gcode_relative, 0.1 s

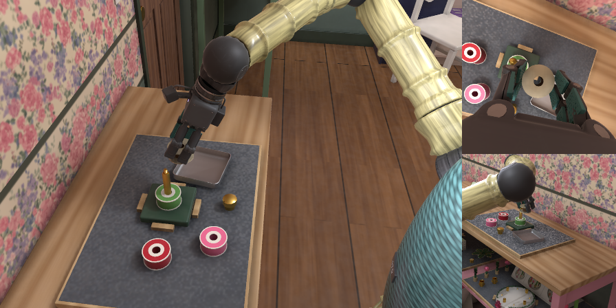R 692 -63 161, 40 12 -91, 26 -97 -1, 54. Camera 380 549 730, 23 -72 -66, -95 -32 2

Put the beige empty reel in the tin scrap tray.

G91 G1 X-3.1 Y-15.7 Z-12.1 A0.1 B0.4 C-1.8 S50.2
